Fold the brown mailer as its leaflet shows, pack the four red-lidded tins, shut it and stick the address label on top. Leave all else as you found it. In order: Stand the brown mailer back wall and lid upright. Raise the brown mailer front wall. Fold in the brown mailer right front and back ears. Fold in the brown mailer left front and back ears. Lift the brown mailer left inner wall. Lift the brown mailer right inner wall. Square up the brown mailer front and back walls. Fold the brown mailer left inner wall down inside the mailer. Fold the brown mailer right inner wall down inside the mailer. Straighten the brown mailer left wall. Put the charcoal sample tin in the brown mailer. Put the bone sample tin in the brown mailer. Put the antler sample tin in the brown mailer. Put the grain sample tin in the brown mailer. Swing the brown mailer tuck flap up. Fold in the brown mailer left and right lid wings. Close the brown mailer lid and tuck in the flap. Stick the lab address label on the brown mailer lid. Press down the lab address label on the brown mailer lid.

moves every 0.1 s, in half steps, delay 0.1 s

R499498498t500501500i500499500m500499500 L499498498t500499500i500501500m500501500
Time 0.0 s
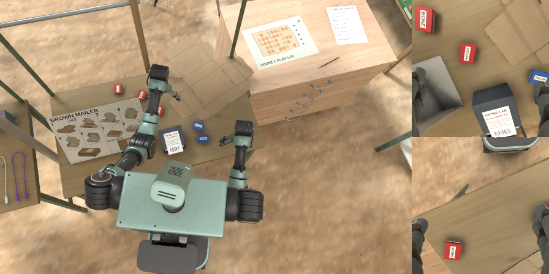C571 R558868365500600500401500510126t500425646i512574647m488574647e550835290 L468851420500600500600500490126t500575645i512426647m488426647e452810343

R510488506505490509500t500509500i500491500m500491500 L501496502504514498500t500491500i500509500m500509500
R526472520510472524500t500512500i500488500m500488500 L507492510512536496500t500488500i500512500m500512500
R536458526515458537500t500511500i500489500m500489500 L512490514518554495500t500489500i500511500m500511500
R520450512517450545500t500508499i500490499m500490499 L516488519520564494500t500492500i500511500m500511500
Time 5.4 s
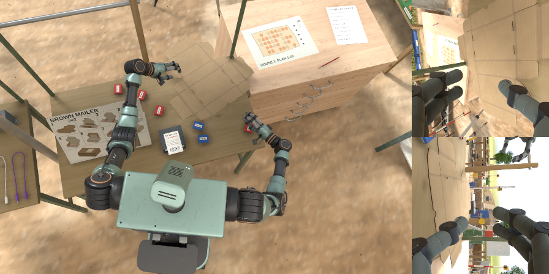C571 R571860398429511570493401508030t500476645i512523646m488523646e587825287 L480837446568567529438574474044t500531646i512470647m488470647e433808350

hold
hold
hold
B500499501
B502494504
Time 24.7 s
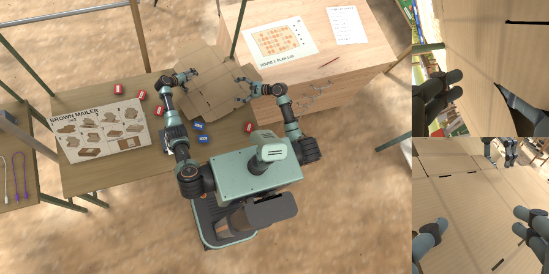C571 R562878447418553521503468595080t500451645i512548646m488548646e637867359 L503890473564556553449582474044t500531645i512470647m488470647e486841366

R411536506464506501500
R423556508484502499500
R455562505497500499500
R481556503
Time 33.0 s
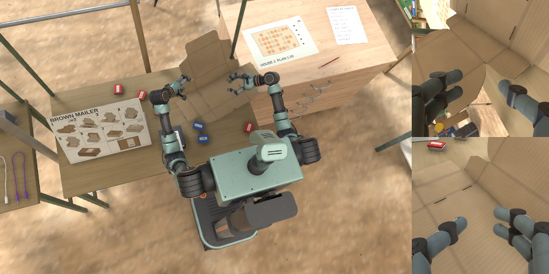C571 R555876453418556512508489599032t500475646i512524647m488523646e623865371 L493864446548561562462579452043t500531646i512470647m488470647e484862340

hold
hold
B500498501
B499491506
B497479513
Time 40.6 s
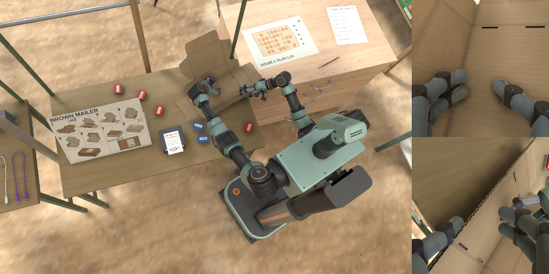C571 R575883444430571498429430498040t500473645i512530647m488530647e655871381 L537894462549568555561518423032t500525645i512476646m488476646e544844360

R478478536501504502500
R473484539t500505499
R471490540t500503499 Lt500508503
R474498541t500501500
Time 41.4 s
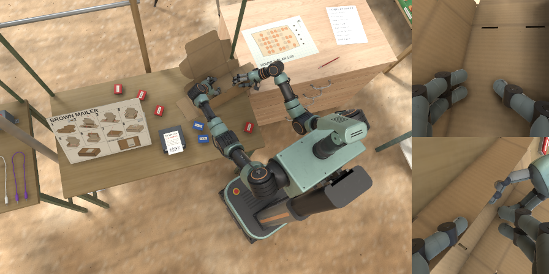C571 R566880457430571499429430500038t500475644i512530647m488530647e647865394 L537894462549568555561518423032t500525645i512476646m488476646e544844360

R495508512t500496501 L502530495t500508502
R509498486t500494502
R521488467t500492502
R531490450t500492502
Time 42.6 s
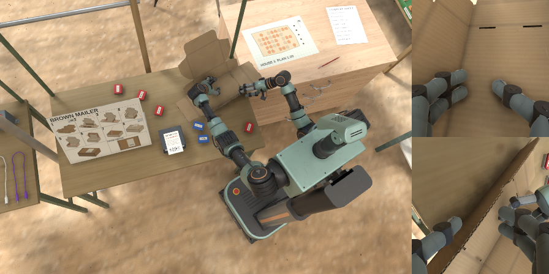C571 R575882444429571499429429498044t500469645i512530647m488530647e654871382 L536894462548568555561518423030t500523645i512476646m488476646e544845360

R500498500e498508505 Lt500511503e506518495
Re495518507 L502526495e508532494
Re492528511 Lt500511503e510542493
Re491530514 Le508544494
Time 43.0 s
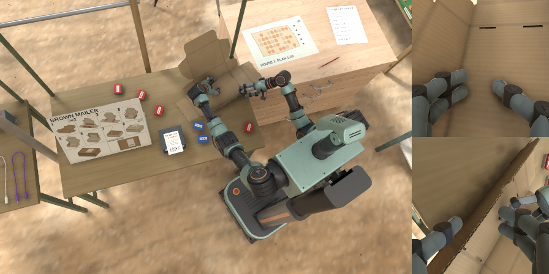C571 R575882444429571499429429498044t500469645i512530647m488530647e653874383 L536894462548568555561518423031t500524645i512476646m488476646e545848360

Re491530514 L503528494e508544494
Re492528511 Lt500511503e508540494
R499500503e494520510 Le506532495
Re497512508 L503530494
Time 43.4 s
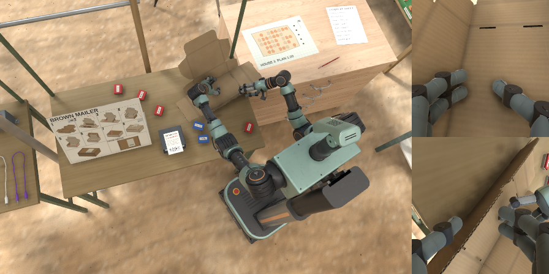C571 R575882444429571499429429498044t500469645i512530647m488530647e652878385 L536894462548568555561519423031t500524645i512476646m488476646e545854360

hold
hold
R501496502498500501500t500499500i500501500m500501500
R509468504496502500500t500491500i500509500m500509500 L503536492497500504500
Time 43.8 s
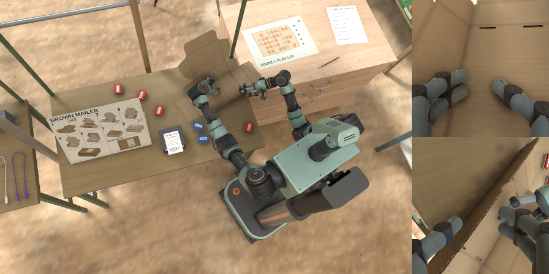C571 R575882444429571498429429498044t500469645i512530647m488530647e651879386 L536894462548568555561519423031t500524645i512476646m488476646e545856360

R519440510489506497500t500483500i500518500m500517500 L504544491
R520452530470518491500t500476500i500524500m500524500 L504552491496500505500t500512503
R519486553451528485500t500472500i500527500m500527500 L503558489
R517510568441534481500t500473499i500527499m500527499 L503558492495500507500t500514504
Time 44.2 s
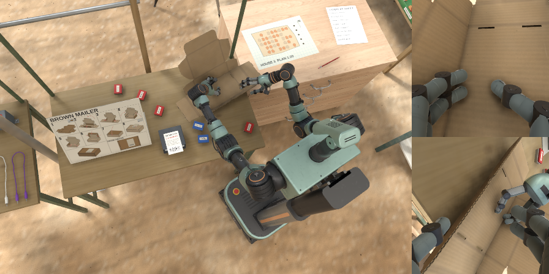C571 R578873447432573494427433513083t500449646i512549647m488549647e652877394 L537894462548568555561519423029t500522644i512476646m488476646e545855360

R516516570439536482500t500481500i500516500m500516500
R514518570438538480500i500511499m500511499 Lt500516505
R513518568439538482500
R513518568441536481500t500499500 Lt500517505m500501500
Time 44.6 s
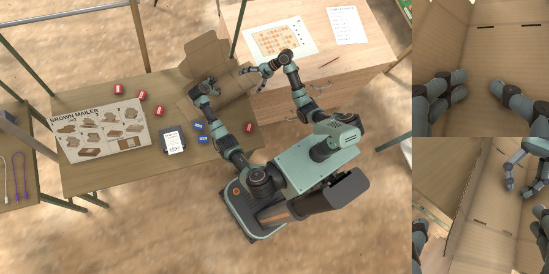C571 R583876460438576478429458556126t500426646i512572647m488572647e655869411 L537894461548569555561519423028t500521644i512476646m488475646e545856360

R514522570443536482500i500501500m500501500
R509530570449532484500 Lt500518505
R505540570457526486500
R501546563468520490500 Lt500519505
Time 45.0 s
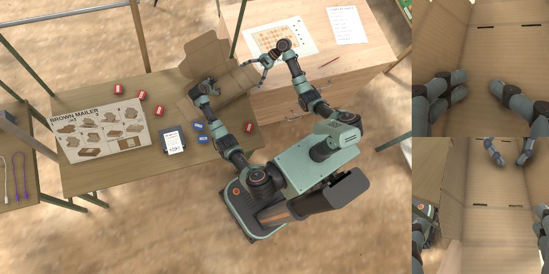C571 R586880472440571464443492582126t500425646i512574647m488574647e655859424 L537894461548569555561519423028t500521644i512476646m488476646e545856360

R495550552
R492554545494504497500 L500558491496500505500t500520505m500501500
R491550539
R492536524
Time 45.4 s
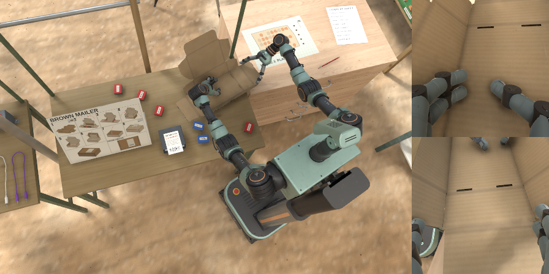C571 R585890483440569460448504585126t500424645i512574647m488574647e649843434 L537894461548568555561519423028t500521643i512476646m488476646e545856360

Lt500521506
R496506505
Lt500521506
Lt500522505
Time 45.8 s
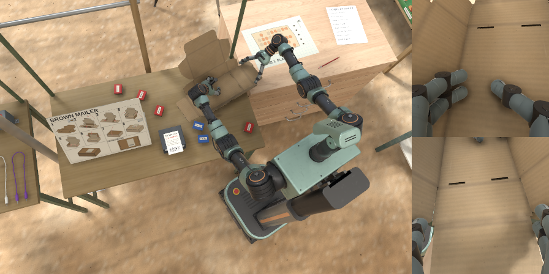C571 R585892484440569460448504585126t500425646i512574647m488574647e648842434 L537894461548568555561519423028t500522644i512476646m488476646e545856360

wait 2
R497506504 Lm500499500
Lt500523505
R497506506
hold
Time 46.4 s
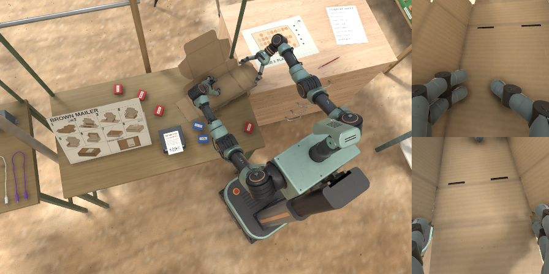C571 R585892484440569460448504585126t500425646i512574647m488574647e648842434 L537894461548568555561519423029t500522644i512476646m488476646e545855360

hold
Lt500523504
Rt500498499i500502499m500502499
Rt500490494i500510495m500510495
Rt500481487i500520488m500520488 Lt500523504
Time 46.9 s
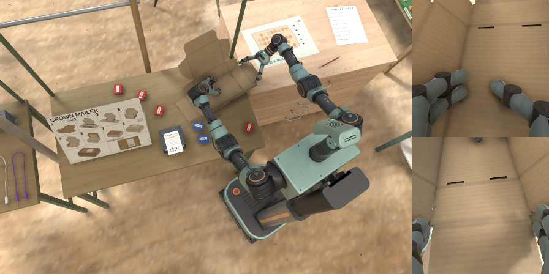C571 R585892484440569460448504585126t500424645i512575646m488575646e648841435 L537894462548568555561519423029t500522644i512476646m488476646e545855360

Rt500477482i500524484m500524484 Lt500523504
Rt500482485i500520486m500520486
hold
Ri500505496
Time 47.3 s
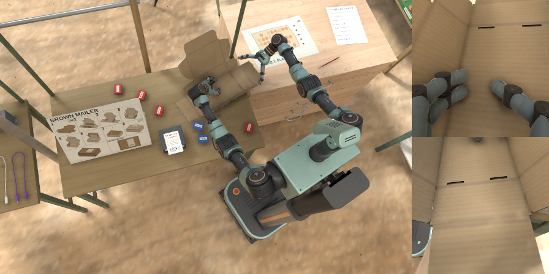C571 R585892484440569460448504585126t500400628i512600631m488599631e648841435 L537894462548568555561519423030t500523644i512476646m488476646e545855360

hold
hold
R493508499
R487516496
R483522493
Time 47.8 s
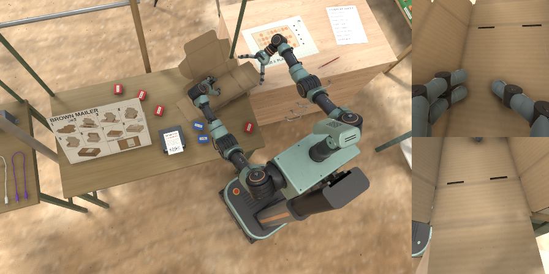C571 R585893484440569460448504585126t500398625i512602629m488602629e648841435 L537894462548568555561519423030t500523644i512476646m488476646e545855360

R481522494
R487518496
hold
hold
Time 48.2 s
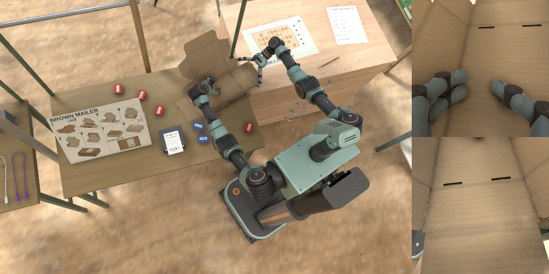C571 R582896482440569460448504585126t500398625i512602629m488602629e646842434 L537894462548568555561519423030t500523644i512476646m488476646e545855360

hold
R496502505t500501501i500499501m500499501
R494494501t500509508i500489506m500489506
R491486500t500512510i500487508m500487508
R492486497499502498500t500512510i500494504m500488508
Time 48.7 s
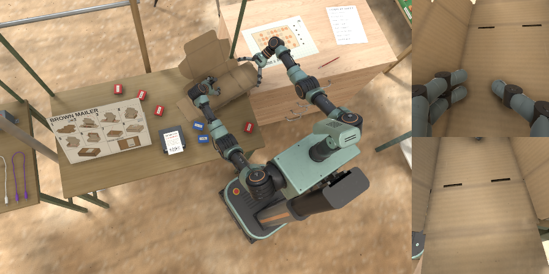C571 R582895482440569460448504585126t500402629i512596632m488596632e646842433 L537894462548568555561519423030t500523644i512476646m488476646e545855360

R491490500t500498498i500505497m500488508 Lt500523505
R493494499m500487509
R492492502502500499500m500487508
R494494501501500497500m500488506
